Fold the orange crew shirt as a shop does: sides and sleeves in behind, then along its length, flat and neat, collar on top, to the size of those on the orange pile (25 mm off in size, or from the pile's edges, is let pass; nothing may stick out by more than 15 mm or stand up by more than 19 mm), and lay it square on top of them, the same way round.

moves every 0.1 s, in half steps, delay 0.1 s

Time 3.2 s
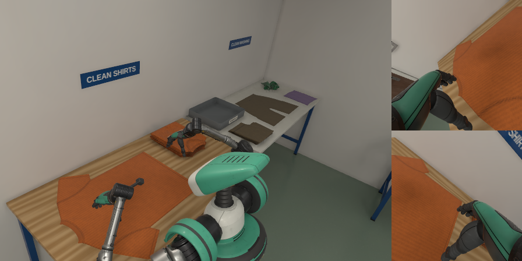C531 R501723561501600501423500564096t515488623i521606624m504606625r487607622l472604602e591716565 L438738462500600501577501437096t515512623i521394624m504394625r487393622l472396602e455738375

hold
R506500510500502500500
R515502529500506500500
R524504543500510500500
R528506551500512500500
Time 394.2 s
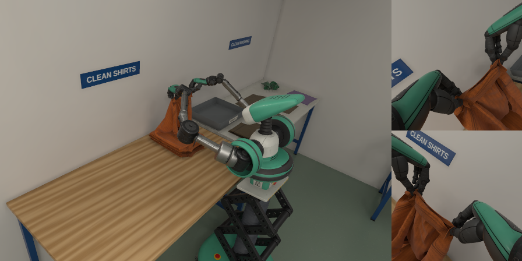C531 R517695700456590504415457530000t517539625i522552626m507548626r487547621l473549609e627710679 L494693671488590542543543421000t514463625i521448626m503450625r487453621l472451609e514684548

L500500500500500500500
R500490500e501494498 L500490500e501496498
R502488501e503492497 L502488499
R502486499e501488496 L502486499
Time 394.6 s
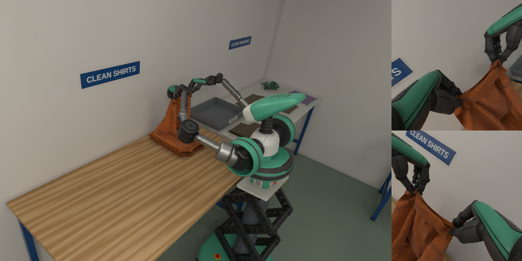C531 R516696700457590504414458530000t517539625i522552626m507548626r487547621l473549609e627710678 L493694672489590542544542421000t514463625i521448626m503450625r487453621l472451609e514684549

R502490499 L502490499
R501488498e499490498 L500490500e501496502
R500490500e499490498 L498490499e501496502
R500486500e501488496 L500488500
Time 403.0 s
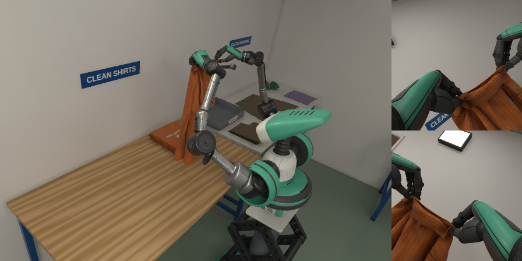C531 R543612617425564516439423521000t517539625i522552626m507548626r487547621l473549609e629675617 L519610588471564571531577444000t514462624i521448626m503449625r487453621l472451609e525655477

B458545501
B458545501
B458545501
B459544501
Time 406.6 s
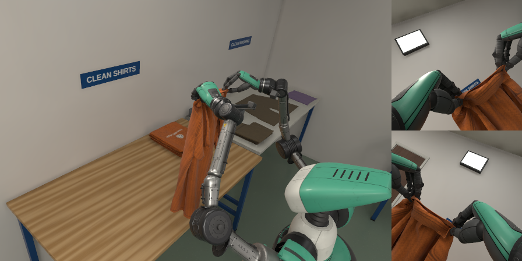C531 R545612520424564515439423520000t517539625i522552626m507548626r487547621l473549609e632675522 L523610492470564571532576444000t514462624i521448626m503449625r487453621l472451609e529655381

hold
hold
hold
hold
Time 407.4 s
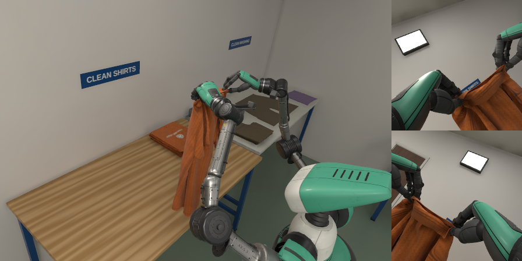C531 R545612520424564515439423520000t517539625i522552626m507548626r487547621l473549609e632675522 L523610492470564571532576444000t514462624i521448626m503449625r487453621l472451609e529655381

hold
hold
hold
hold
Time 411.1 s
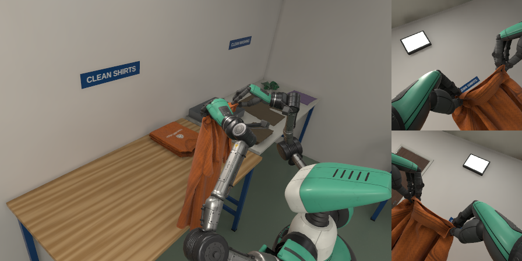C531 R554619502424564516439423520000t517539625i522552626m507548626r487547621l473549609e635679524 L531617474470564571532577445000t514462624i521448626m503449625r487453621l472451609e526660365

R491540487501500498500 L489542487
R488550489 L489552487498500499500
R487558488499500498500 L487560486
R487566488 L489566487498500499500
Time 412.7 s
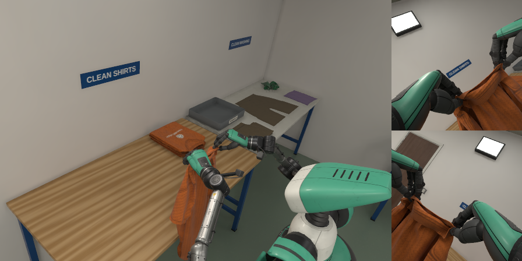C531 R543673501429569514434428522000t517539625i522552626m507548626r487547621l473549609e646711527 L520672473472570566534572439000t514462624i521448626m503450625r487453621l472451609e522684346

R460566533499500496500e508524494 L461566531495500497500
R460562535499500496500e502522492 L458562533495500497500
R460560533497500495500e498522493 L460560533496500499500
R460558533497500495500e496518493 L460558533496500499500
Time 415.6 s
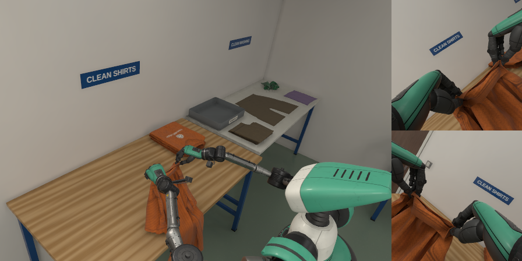C531 R505722532443582509422443526000t517539625i522552626m507548626r487547621l473549609e633722519 L482720504479582554541557429000t514462625i521448626m503450625r487453621l472451609e516695376

R500530500e489550495 L500530500e496570501
R498552501499500498500e486576492 L500552500498500499500e495602503
R496560501e486582490 L497560503e497612505
R498556501e489578493 L499556502e496602507
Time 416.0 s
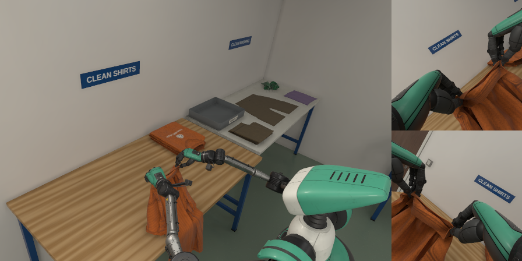C531 R505728532443582509422443526000t517539625i522552626m507548626r487547621l473549609e631730518 L482726504479582554541557429000t514462625i521448626m503450625r487453621l472451609e516707376

R502546501e490572497 L502548501e497590505
R502538499e490568499 L502540501e497582505
R502540499e490568499 L502542501500502500500e496584509
R500540500e488570499 L502538501e497588510
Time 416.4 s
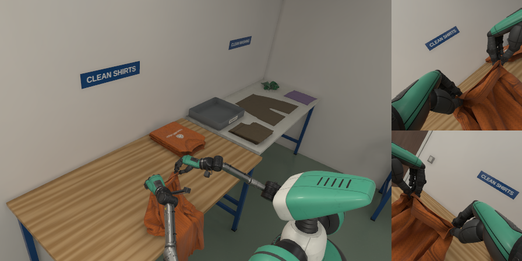C531 R505739532444582509422443526000t517539625i522552626m507548626r487547621l473549609e629745517 L482737504480582554541557429000t514462624i521448626m503450625r487453621l472451609e515727377

R500532500502500501500e484568500 L502530499e499588512
R501512496e482554497 L502512499501500502500e500576515
R503496497e488526497 L502496499e503544513
Le504514507
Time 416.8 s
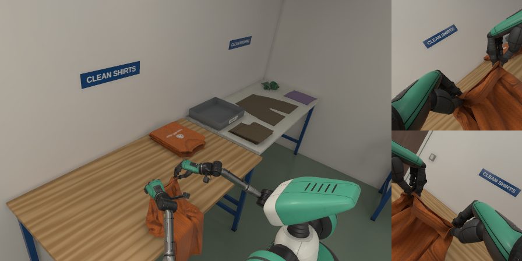C531 R505746532444582510422443526000t517539625i522552626m507548626r487547621l473549609e626759517 L482744504480582554541557429000t514462624i521448626m503450625r487453621l472451609e515744379

R502496499
hold
hold
hold
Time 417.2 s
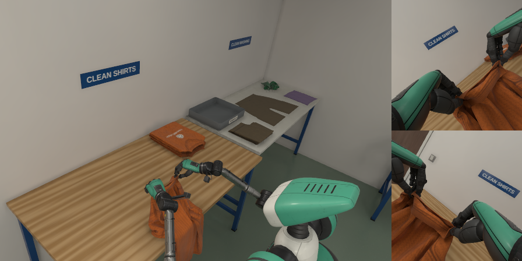C531 R505744532443582510422443526000t517539625i522552626m507548626r487547621l473549609e626759517 L482742504479581554540558429000t514462624i521448626m503450625r487453621l472451609e515746380

B502500500
B504500500
B508500500
L499502502 B512500500
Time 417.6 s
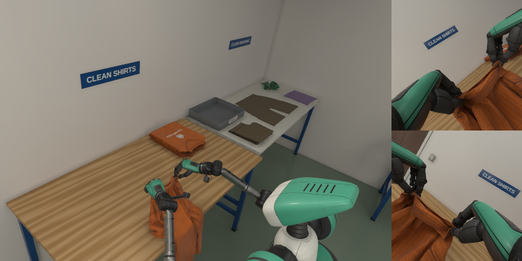C531 R505744532443582510422443526000t517539625i522552626m507548626r487547621l473549609e625759517 L482742504479581554540558429000t514462624i521448626m503450625r487453621l472451609e515746381

B516501500
B519501500
R500500500 B523501501
B526500501
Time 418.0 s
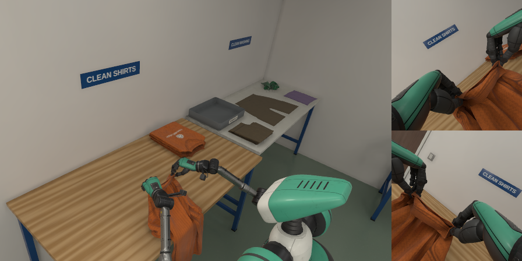C531 R500744536443582510422443526000t517539625i522552626m507548626r487547621l473549609e620759521 L477743508479581554540558429000t514462624i521448626m503450625r487453621l472451609e510746384

B528501500
B531501500
B534501501
B536501501
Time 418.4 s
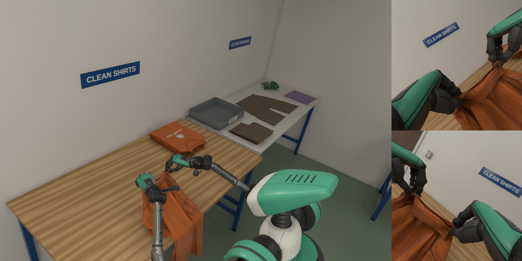C531 R491744543443582510422443526000t517539625i522552626m507548626r487547621l473549609e612759528 L468743515479581554540558429000t514462624i521448626m503450625r487453621l472451609e501746391

B537501500
B539501500
B541501501
B541501501
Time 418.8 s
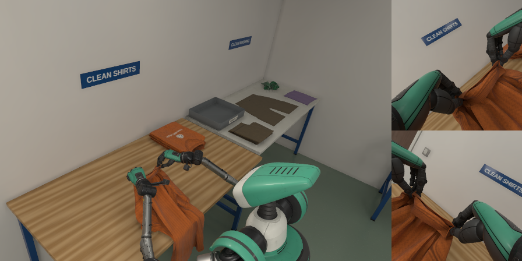C531 R479744552443582510422443526000t517539625i522552626m507548626r487547621l473549609e600759537 L456743524479581554541558429000t514462624i521448626m503450625r487453621l472451609e490746400

B541501500
B542501500
B542501501
B541501501
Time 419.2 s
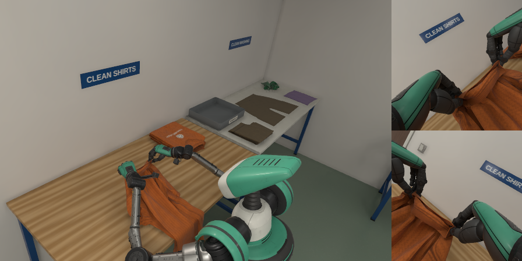C531 R466744562443582510422443525000t517539625i522552626m507548626r487547621l473549609e586759548 L443743534479581554541558429000t514462624i521448626m503450625r487453621l472451609e476746411

B540501500
B539501500
B537501501
B535501501
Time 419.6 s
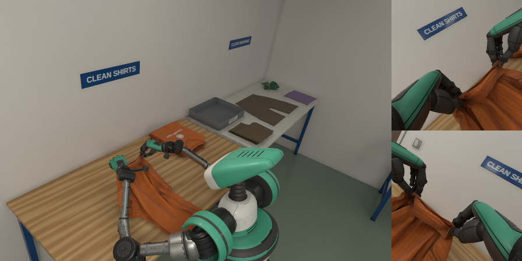C531 R453744572443582509422443525000t517539625i522552626m507548626r487547621l473549609e573759558 L430743544479581554541558429000t514462624i521448626m503450625r487453621l472451609e464746421

B532501500
B530501500
B527501500
B525500501
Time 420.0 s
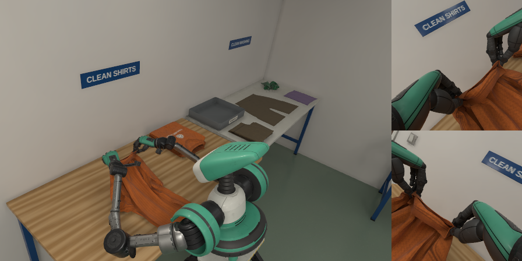C531 R442745581443582509422443525000t517539625i522552626m507548626r487547621l473549609e563759566 L419743552479582554541557429000t514462624i521448626m503450625r487453621l472451609e453746429

B521500500
B518500500
B514501500
B511501501
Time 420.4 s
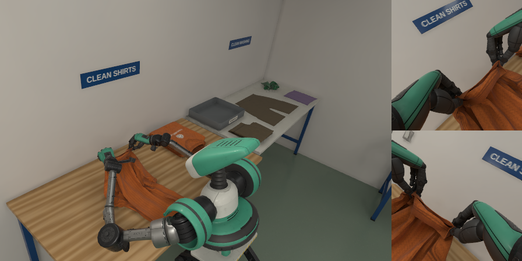C531 R435745586443582509422443525000t517539625i522552626m507548626r487547621l473549609e556759572 L412743558479582554541557429000t514462624i521448626m503450625r487453621l472451609e446746434

B507500500
hold
hold
hold
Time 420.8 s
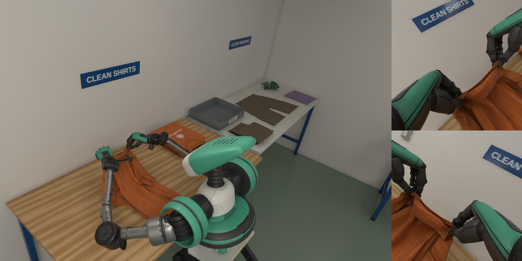C531 R432745588443582509422443525000t517539625i522552626m507548626r487547621l473549609e553759574 L409743560479582554541557429000t514462624i521448626m503450625r487453621l472451609e444746436

hold
hold
hold
hold
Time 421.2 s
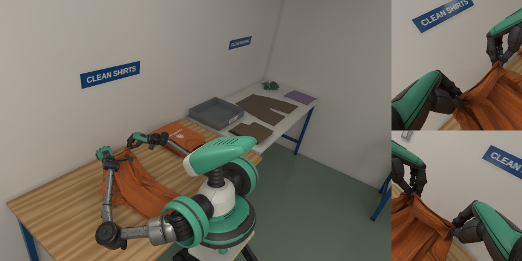C531 R433744588443582509422443525000t517539625i522552626m507548626r487547621l473549609e553759574 L410743560479581554541558429000t514462624i521448626m503450625r487453621l472451609e444746436

hold
hold
hold
R492508506 L492508506498500499500
R484518514499502498500 L484518514
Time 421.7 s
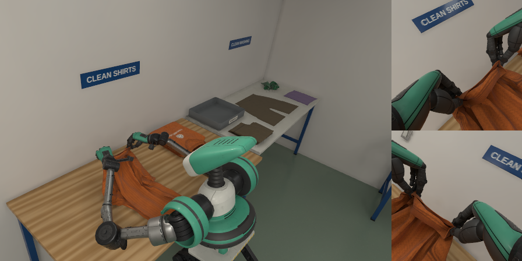C531 R433744588443582509422443525000t517539625i522552626m507548626r487547621l473549609e553759573 L410743560479581554541558429000t514462624i521448626m503450625r487453621l472451609e444746436

R477528519499502496500 L476526521497500497500
R476530521499502496500 L474530520495498497500
R474536522497502495500 L474534522
R473538524497502495500 L472540522496498499500
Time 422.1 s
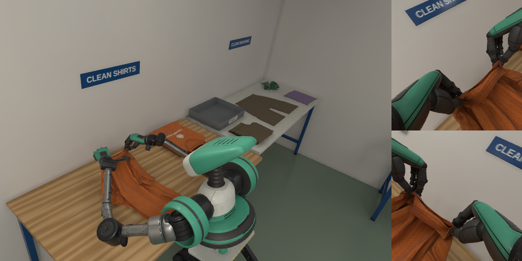C531 R428750592446584509420446527000t517539625i522552626m507548626r487547621l473549609e550758573 L405748564480584551542554428000t514462624i521448626m503450625r487453621l472451609e444746441

R471544524499502496500 L469546523495498497500
R471550524500502494500 L469548525493498496500
R471556524498502493500 L471554524493498496500
R474556522497502495500 L474556522494498498500
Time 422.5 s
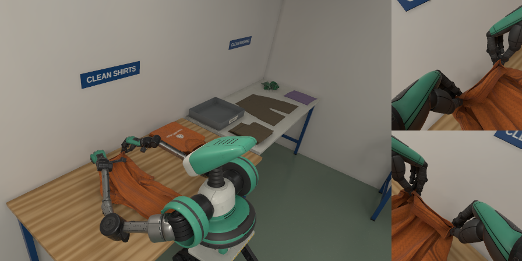C531 R422760597450586508418450528000t517539625i522552626m507548626r487547621l473549609e546756571 L399758569482586548544550426000t514462624i521448626m503450625r487453621l472451609e445746447

R476560521497502495500 L475558518495498497500
R478558519498502493500 L475558516495498497500
R481556518500502494500 L478556513
R486554515499502496500 L482554512496498499500
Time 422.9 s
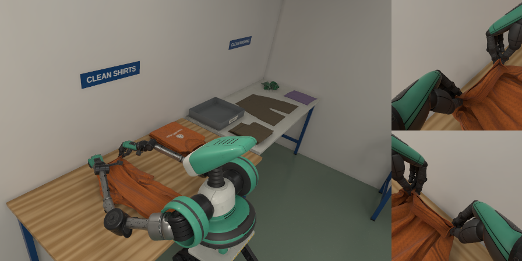C531 R417772601454588507416454530000t516539625i522552626m507547625r487547621l473549609e540754568 L394770572484588544546546424000t514462624i521448626m503450625r487453621l472451609e447747454

R489548512499502496500t503533484 L485548511496498499500
R491544510 L487542509496500499500
R490540508499500498500 L488538505496500499500
R494536507499500498500 L491536504496498499500
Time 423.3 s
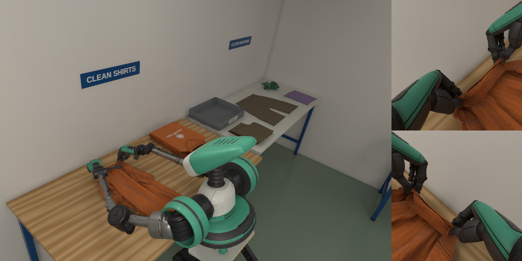C531 R415782603456590507415457531000t516541625i522552626m506542622r487547621l473549609e536752565 L391780575485590541547543423000t514462624i521448626m503450625r487453621l472451609e450747460

R495520503 L495522503
R499508502501502498500
hold
hold
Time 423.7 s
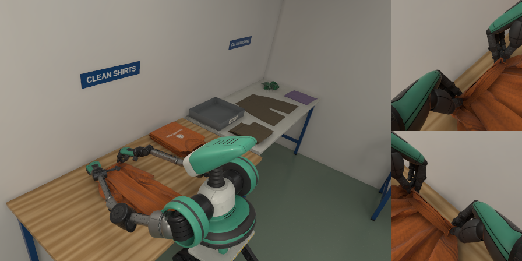C531 R414786604458590506415458532000t516541625i522553626m506542622r487547621l473549609e534751563 L391784575485590540548542423000t514462624i521448626m503450625r487453621l472451609e451748463

R500502500i496478490
hold
Rt503530485m499498499 Lt505468485
R498498501t501518492i497489495m499506501r499507501l498506501 L498498501t503480491i499511495m501500498r499493501l498493501
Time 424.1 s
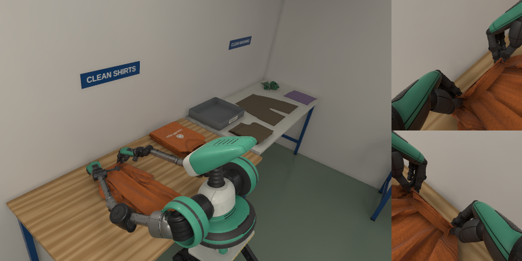C531 R414786604458590507415458532000t516541624i523553626m506542622r487547621l473549609e534751563 L391784575485590540548542423000t514462624i521448626m503450625r487453621l472451609e451748463

R495498505t499495499i499510501m499521504r499520502l497519502 L495498505t501504499i500489501m501489500r499480502l498483502
R492496506t499479501i500522499m499530504r498528500l499527500 L492496506t500521500i499479500m500477501r498472500l501471500
R492496506t500475501i499521499m499531503r501520499l501522499 L492496506t500525500i499476498m501480500r501480500
R492496506t500473499i498518497m499520499r502509499 L492496506t500523500i499481497m501486499r502491499
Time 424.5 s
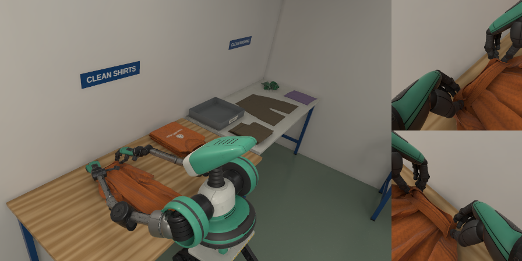C531 R413786605458590506415458532021t515531625i522567627m504565626r486570622l471572611e532749563 L389784576485590540548542423025t515473624i521433627m503433626r486430623l471428611e452747465

R495498505t500484499i499507499m500509500r502505500l502506499 L494496507t500510500i500492499m501492500r502495499l501495499
R495496503t499493499m500502500 L495496505t500501500i500499500m500496500
R499496502r500503500 L498496501i500502501
R501490502i500499500 L499490498
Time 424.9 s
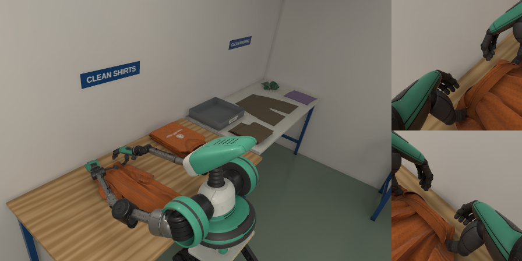C531 R412785606458590506415458532051t515512624i521579625m504578625r488577622l473580609e530746562 L388784577485590540547542423049t515486624i521421625m504422625r488423621l473420609e452745468

R503482503t500501501 L499480496
R507466504t500503501 L498468493498500499500
R509456504501500498500 L498456491
R513448505499500496500 L497448487496500499500e482476483
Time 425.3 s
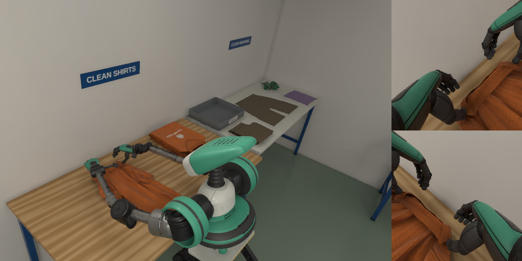C531 R413781606458590507415458532049t515514624i521578625m504578625r488578622l473581609e531746563 L388779576485591539548541422047t515485624i521422626m504422625r488422621l473420609e451744467

R514446504500500494500t500501500 L500448485494500498500
R518446503500500494500 L501448482492498498500
R520448501500500492500 L505450481493498496500
R527448501498500491500 L504448476493500496500
